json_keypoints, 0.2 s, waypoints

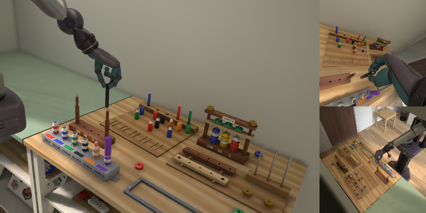R 454 -48 271, 0 -2 -100, 81 -58 1, 5, tips 15 37 124, 23 57 125, 6 57 124, -10 42 56, -22 42 51. Base. Camera -161 -701 616, 75 51 -42, 60 -79 11
{"arm": {"points": [453.3, -46.1, 390.5, 443.5, -40.6, 270.4, 464.1, -55.4, 270.7], "thumb": [14.7, 36.7, 123.8], "index": [23.2, 57.1, 124.6], "middle": [6.3, 56.9, 124.2], "ring": [-10.3, 42.3, 55.9], "little": [-21.8, 41.7, 51.3]}, "base": [0.0, 0.0, 0.000]}

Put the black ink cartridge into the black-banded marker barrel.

{"arm": {"points": [395.1, -43.4, 350.3, 386.6, -39.9, 230.2, 402.6, -51.9, 230.4], "thumb": [16.1, 45.3, 120.5], "index": [22.4, 52.7, 123.1], "middle": [6.1, 53.1, 122.6], "ring": [-10.6, 42.2, 56.1], "little": [-21.4, 41.7, 51.4]}, "base": [-0.2, 0.0, 0.000]}
